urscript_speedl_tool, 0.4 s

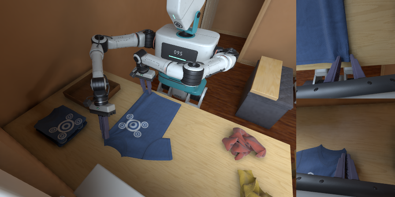R -210 663 398, 5 86 -51, -85 30 43, 5. L -6 666 734, 13 99 5, -86 8 50, 31. Base. Camera 690, 0 71 70, 100 0 0

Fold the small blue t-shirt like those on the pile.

speedl(in_tool([0.006, 0.011, -0.017, 0.00, 0.00, 0.00]), a=5) # right
rq_move(155) # right
speedl(in_tool([-0.002, 0.015, -0.009, 0.00, 0.00, 0.00]), a=5) # left
rq_move(157) # left
set_base([0.000, 0.000, 0.000])
